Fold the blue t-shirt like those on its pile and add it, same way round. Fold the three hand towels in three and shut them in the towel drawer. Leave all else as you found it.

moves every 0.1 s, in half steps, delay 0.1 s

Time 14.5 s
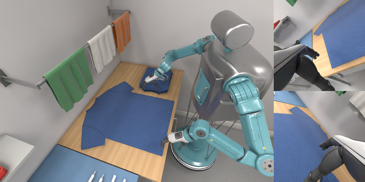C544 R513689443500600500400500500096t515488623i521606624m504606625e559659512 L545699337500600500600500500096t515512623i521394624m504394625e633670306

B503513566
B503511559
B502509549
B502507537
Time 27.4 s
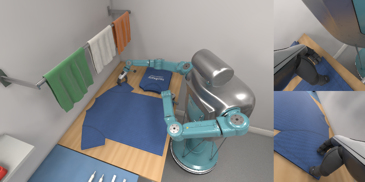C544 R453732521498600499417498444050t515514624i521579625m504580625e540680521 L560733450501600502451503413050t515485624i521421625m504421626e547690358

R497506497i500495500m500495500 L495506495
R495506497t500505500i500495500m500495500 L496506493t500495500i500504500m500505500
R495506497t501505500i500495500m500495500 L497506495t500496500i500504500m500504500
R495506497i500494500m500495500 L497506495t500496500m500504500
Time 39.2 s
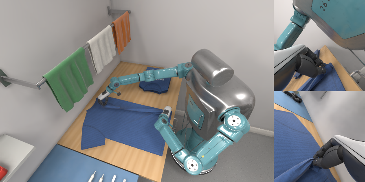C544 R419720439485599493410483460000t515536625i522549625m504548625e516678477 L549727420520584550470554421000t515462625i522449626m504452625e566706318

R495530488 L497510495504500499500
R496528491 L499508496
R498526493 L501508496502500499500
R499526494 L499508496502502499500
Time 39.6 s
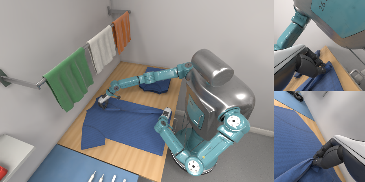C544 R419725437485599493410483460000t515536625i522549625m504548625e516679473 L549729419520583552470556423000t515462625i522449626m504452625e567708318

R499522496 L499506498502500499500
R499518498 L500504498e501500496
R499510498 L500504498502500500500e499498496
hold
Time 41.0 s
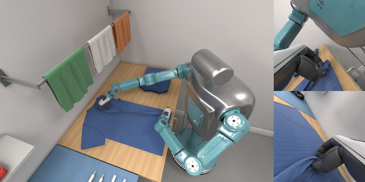C544 R418730437485599493410483460030t515523624i521568625m504568625e516681470 L549730419518587546468550419028t515474624i521432625m504431625e565705317

Rt500498500i500504500m500504501 L500498500488500505500t500502500i500499500m500499500
Rt500501501i501499501 L500500500488500505500m500501500
R502498500 L500498500486500505500
Rt500501500i500499500 L500498500486500505500
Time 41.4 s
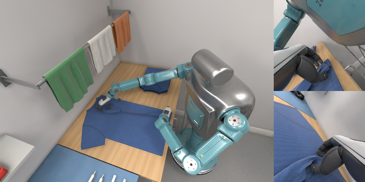C544 R418730436485599493410483460037t515521624i521572625m504572625e516681470 L549730418515591540467542416031t515476624i521430625m504430625e562703317

R502500500 L498498500486500507500t500499500
L499500498484500506500
R500500498500500502500 L500500498484500506500
L499498496484500506500
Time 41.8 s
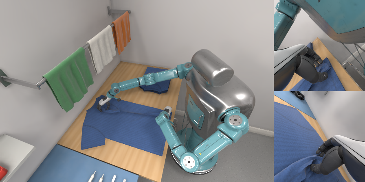C544 R419730436484598493410483460035t515522624i521572625m504572626e516681471 L548730418510596528465529411031t515476624i521431625m504430625e558697318

R499500496499500504500 L498500493485500504500t500496500i500503500m500501500
R498500489497500505500 L497502489485500504500t501492498i500505499m500503499
R497500485497500505500 L495504486486500505500
R497498485499500506500 L494504482486500507500t500496500
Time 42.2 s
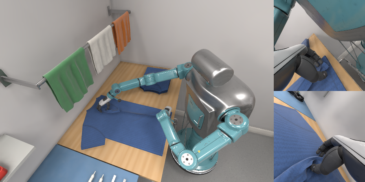C544 R418730435481598492411480460035t515522624i521572625m504572626e516682472 L547730415507598518464519409023t516471623i521434625m504432625e555693319

R498500483499500506500 L493502480486500505500t500501500i500500501m500501500
R496500483497500505500 L493500480487500503500t499507502i500496501m500498501
R496500481497500505500 L493500478491500502500i500496501e497482489
R496500481496500507500 L492502475i500496500e504486483
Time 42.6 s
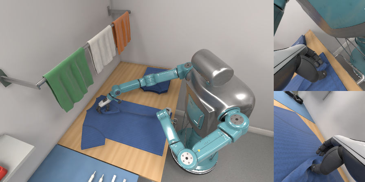C544 R418729431478597490412475460035t515522624i521572625m504572626e517684471 L546731411503600508464509407025t515472624i521433625m504432625e554690318

R495498478496500507500 L490500473498500501500i500498500
R495498478497500505500 L491500471
R495498476499500506500 L491500471
R495498480498500508500 L491500471i500501500
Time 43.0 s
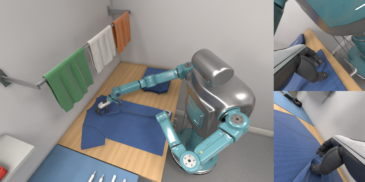C544 R416729426472595488413470461035t515522624i521572625m504572626e517684468 L544731404503600507464507407030t515475625i521430625m504431625e556687313

R498498481496500507500 L490500473498500501500
R500496484496500507500 L490500473
R500496490497500505500 L490500475
R501496494499500506500e501502513 L491500477498500500500
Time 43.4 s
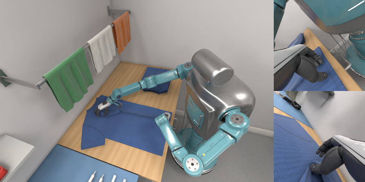C544 R416728422468594486415465462035t515522624i521572625m504572626e517685467 L542731399502600506464506407030t515475625i521431625m504431625e557687310

R505492497e500502518 L491496479500496500500
R508488500500500500500 L490492481502494500500
R515484499500502498500 L492486482504494499500
R518478500500502498500 L492480484504492499500
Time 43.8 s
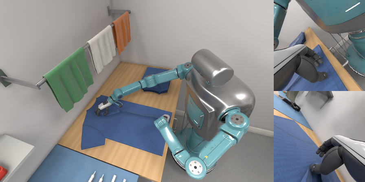C544 R418726422466593486415464462035t515522624i521572625m504572626e518686472 L539729394502600507467508406029t515475625i521431625m504431625e560686306

R522476503 L491474486502492499500
R524472504500502498500 L489470487502494499500
R526470504 L488470489504494499500
R528470505 L490468489504494499500
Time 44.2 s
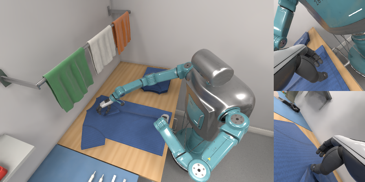C544 R422720422467593486414464463035t515522624i521572625m504572626e519687477 L537724391502600510471510405029t515475625i521431625m504431625e561684303

R528472505500500498500 L492466490502494499500
R526472504 L492468492502494499500
R526472504500502498500 L492470492502496499500
R525472508 L492472492502496499500
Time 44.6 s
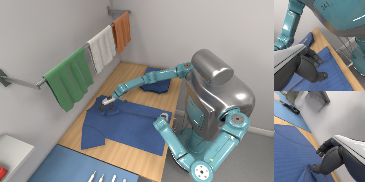C544 R429713424468594487413465464035t515522624i521572625m504572626e520687485 L535716389503599512476513404029t515475625i521431625m504431625e562681301

R523474508 L491474494502496499500
R521480507500500498500 L493476494502496500500e499482494
R514488503 L497486497
hold
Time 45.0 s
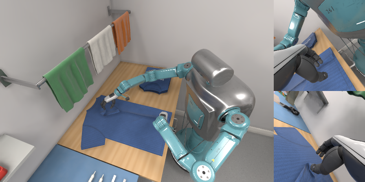C544 R433709425468594487413466464035t515522624i521572625m504572626e521686489 L534711388502599514478514403029t515475625i521431625m504431625e562678300

hold
hold
B500501498
B500504492
B500509484
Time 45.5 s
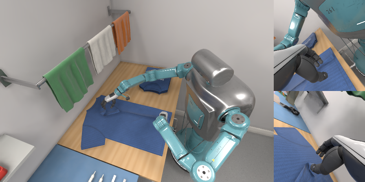C544 R433709426469594488413466465035t515522624i521572625m504572626e522686489 L534711388503599514478514403029t515475625i521431625m504431625e561678300

B500513475
B500517467
B501522459
B501526452
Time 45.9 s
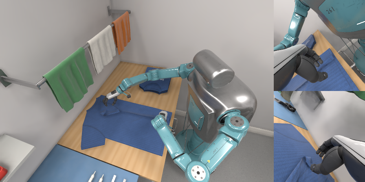C544 R436709436468594490410466472035t515522624i521572625m504572626e532686492 L533711390504599513470514406029t515475625i521431625m504431625e551678300

B501529446
B501532440
B502535434
B503537430
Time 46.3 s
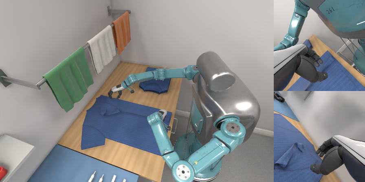C544 R445709456466594496407466489035t515522624i521572625m504572626e550686494 L533711394506599513454514413029t515475625i521431625m504431625e534678302

B503539427
B502541424
B502542421
B503542420
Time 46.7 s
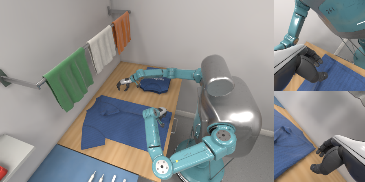C544 R462709479466594504407466510035t515522624i521572625m504572626e573686492 L533711399509599511435514426029t515475625i521431625m504431625e512678309

B503542421
B503541422
B503541423
B503540425
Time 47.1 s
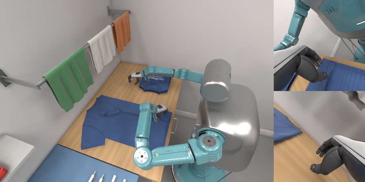C544 R485709500468594512412466533035t515522624i521572625m504572626e596686485 L534711404511599508418514444029t515475625i521431625m504431625e492678322

B502537429
B502535434
B501533439
B501529444
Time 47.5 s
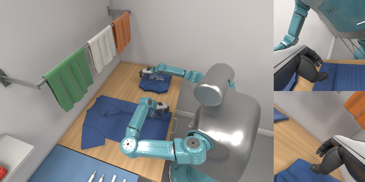C544 R509709512472594519421466551035t515522624i521572625m504572626e614686474 L537711408513599506408514463029t515475625i521431625m504431625e478678336

B501526451
B501522458
B501518465
B500514473
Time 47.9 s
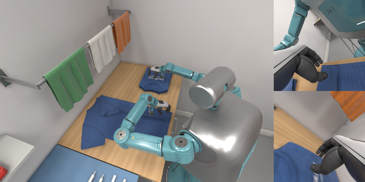C544 R527709517475594523429466562035t515522624i521572625m504572626e624686465 L538711410514599504404514477029t515475625i521431625m504431625e471678347

B500510482
B500505490
hold
hold
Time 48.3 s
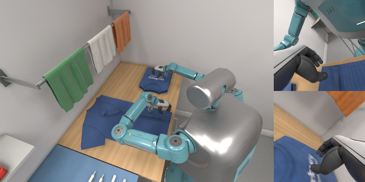C544 R533709518476594524433466566035t515522624i521572625m504572626e627686463 L539711411514599503403514482029t515475625i521431625m504431625e469678350

hold
hold
R496498489500496500500t500504500i500495500m500494500 L494496498500496500500t500499500i500501500m500501500
R494498478498490499500 L487494498500492500500t501492498i500504499m500502499
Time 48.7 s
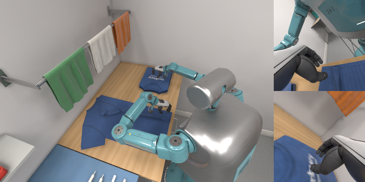C544 R533709518476594524432466565035t515522624i521572625m504572626e627686463 L539711411514599503403514481029t515475625i521431625m504431625e469678350

R493498472500488497500t500504500i500495500m500494500 L485492496500490500500t500497500i500502500m500502500
R493496470500486497500t500504500i500497500 L485492496499490502500t500495499i500503500
R492498467500486497500t500502500 L481490496499490502500t501488497i500507498m500504499
R491496466500486497500t501509498i500494498m500496498 L479490494500490500500t500501500i501500500m501500500
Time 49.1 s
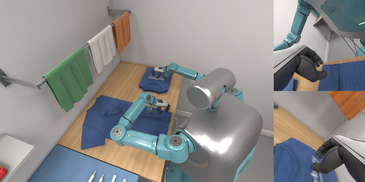C544 R531708512475595521426467559024t515527624i521566625m504565626e628686463 L536709410513599504404513474022t515470624i521434625m504433625e467677346

R491498466500484497500t500501500i500499500m500500499 L479490494500490500500t500494499i500504499m500503499
R489496464498484499500i500501500m500501500 L478492496500488500500t499507502i500497502m500500501
R492496461497484498500i500503501 L476492495499486502500
R491496458498482496500 L475492494499486502500i500497501
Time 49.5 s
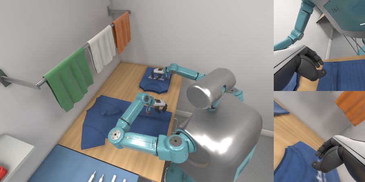C544 R529708504475595518419469550020t516529624i521564625m504565625e629686463 L531707409512599505407513466017t515467624i521436625m504435625e465675341

R490496457500482497500 L473490492500486500500
R491498456500482497500 L472490491500486500500
R491498453498480496500 L469492492499486502500
R489498452498480496500 L467492490499486502500
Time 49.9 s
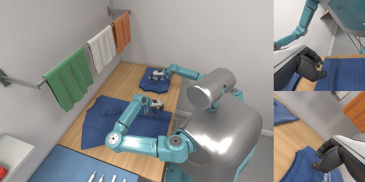C544 R527707494475596514412471539022t515528624i521565625m504565625e629686463 L525705408511599506411513456022t515471624i521435626m504435625e463674335

R487498450500478497500 L466492489499484502500
R490498450498478496500 L464492488498484499500
R493498447498478496500 L464492488500484500500
R491498446498478496500 L461492488499482502500
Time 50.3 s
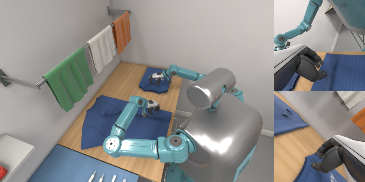C544 R525706483476597509406474524022t515528624i521565625m504565625e628686463 L517704405510599506417512446022t515471624i521435626m504435625e462672327

R489498444498476496500 L460494487499482502500e496486462
R489498444498476496500 L456494485499482502500e497484460
R490498440498476496500 L455494483499482502500e499486459
R490498440498476496500 L455496483499482502500
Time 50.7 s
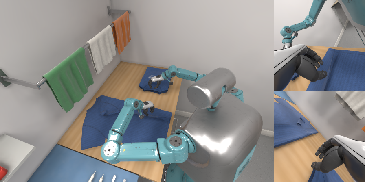C544 R523706471477597504403477508022t515528624i521565625m504565625e625686463 L508702402508599507425511435022t515471624i521435626m504435625e461669318

R490500440498474496500 L452496484500482500500
R491500438498474496500 L452496484500480500500
R491500436498474496500e481494498 L450498483499480502500
R491500436498474496500 L449498481499480502500
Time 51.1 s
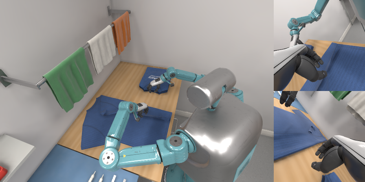C544 R521706457480598499403480489022t515528624i521565625m504565625e621685462 L498701399507599508435510425022t515471624i521435626m504435625e462667309

R489500434498474496500 L446498482499480502500
R489500434499474494500 L444500481499480502500
R491500433501472496500 L443500479499480502500
R493500430501472498500 L440500477497480500500
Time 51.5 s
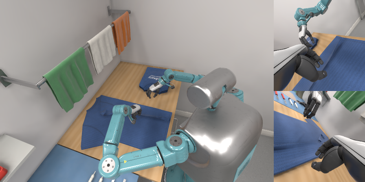C544 R519706443484599495406483470022t515528624i521565625m504565625e615685461 L486701395505600508447509416022t515471624i521435626m504435625e463666301

R493500427501474498500 L433502472497480500500
R492502424502474497500 L426504469499480502500
R493504420502472497500 L419506464500480500500
R496504422502474497500 L422508464500482500500
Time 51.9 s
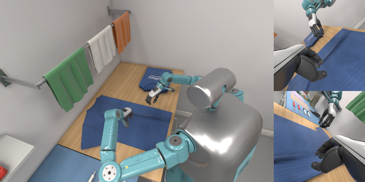C544 R517706429486599494413485454022t515528624i521565625m504565625e610685459 L473701390504600507459508409022t515471624i521434626m504435625e465664295

R499502452501484498500 L450504477499488502500
L483502492
R500500500
hold
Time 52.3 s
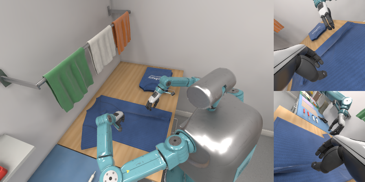C544 R517707418488599494419487443022t515528624i521565625m504565625e605686457 L462702385503600507467508406022t515471624i521435626m504435625e467663291

hold
hold
R499502464501490498500 L462504484500492500500
R499506429504478498500 L424508465500482500500
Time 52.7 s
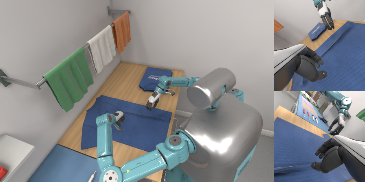C544 R517707418488599493419487443022t515528624i521565625m504565625e605686457 L462702385503600507467507406022t515471624i521435626m504435625e467663291

R498506413504472498500 L407512455500480500500
R499508414502472497500 L408512456497480500500
R501508416502474497500 L410514457497480500500
R501508418502474497500e456496475 L411514458499480502500
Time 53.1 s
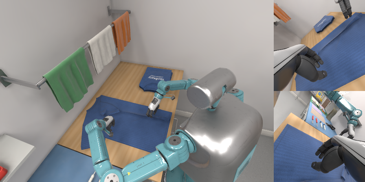C544 R516708401491599494431489429022t515528624i521565625m504565625e596686453 L444705376502600507480507402022t515471624i521434626m504435625e468663287

R502508421501474498500 L414514461499480502500
R502510424501474498500 L418514463499480502500
R504510428502474497500 L424514465499480502500
R505510431502474497500e462484471 L428516469499482502500e494500515
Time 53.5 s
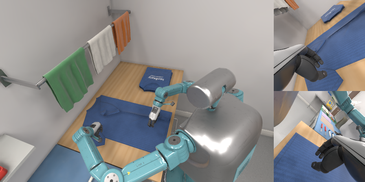C544 R517710382495600494448492415022t515528624i521565625m504565625e584686444 L423708367501600506497506400022t515471624i521434626m504435625e467664289

R504510438501474498500e464466481 L436516475499482502500
R503510442501476498500e466460482 L442514477499480502500
R505510446502476497500e468464479 L452518481497482500500
R506510452504476498500e471470476 L458518486497482500500
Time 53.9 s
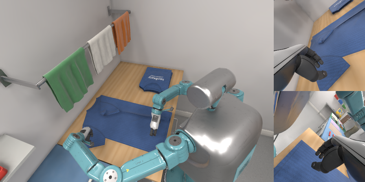C544 R518713368498600496465495407022t515528624i521565625m504565625e577678440 L410711361500600505511505401022t515471624i521434626m504435625e466665293

R506510459501478498500e474474478 L466516492499482502500
R506510465501480498500e477476478 L474514495499484502500
R507512470501486498500e483488480 L481516498499490502500
R505512474500492500500 L486516502500494500500
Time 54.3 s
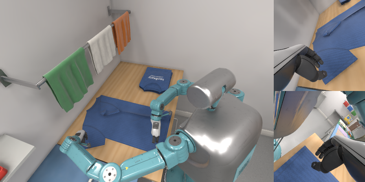C544 R519715360499600498480497402022t515528624i521565625m504565625e572674435 L403715359499600504522504403022t515471624i521434626m504435625e465666295

R505514476 L489518504
R507518478 L490518503
R506518479 L492518504
R504518481 L492518504
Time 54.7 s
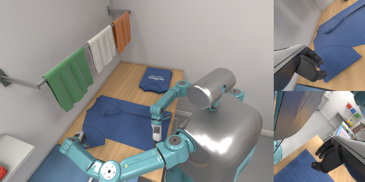C544 R521718355500600497482497402022t515528624i521565625m504565625e571675433 L401718360500600504524504403022t515471624i521434626m504435625e464667297

R506520482 L492520501
R506520485e498520489 L493520502
R505520486 L494518501
R504520488 L496518502
